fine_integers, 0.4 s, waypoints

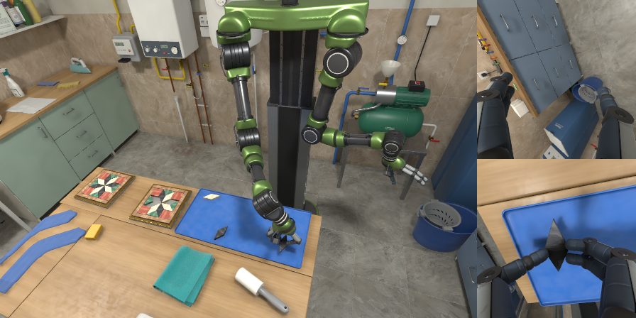R 583 107 900, 0 0 -100, -10 -100 0, 23, tips 0 -20 129, 12 20 131, -12 20 131. L 156 585 951, 17 68 -71, -48 -58 -66, 126, tips 0 75 145, 12 -74 147, -12 -74 147. Base. Camera 1182 211 1874, -70 -30 -65, -32 94 -9
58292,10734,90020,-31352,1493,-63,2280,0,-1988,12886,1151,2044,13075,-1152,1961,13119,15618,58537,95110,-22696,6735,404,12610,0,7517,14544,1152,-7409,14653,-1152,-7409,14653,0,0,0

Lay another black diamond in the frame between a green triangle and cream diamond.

56848,-7409,90432,-30849,5864,-43,774,0,-1200,12468,1152,1435,12730,-1151,1252,12773,15599,58481,95148,-22683,6733,408,12610,0,7519,14543,1152,-7410,14652,-1151,-7410,14652,3,10,3
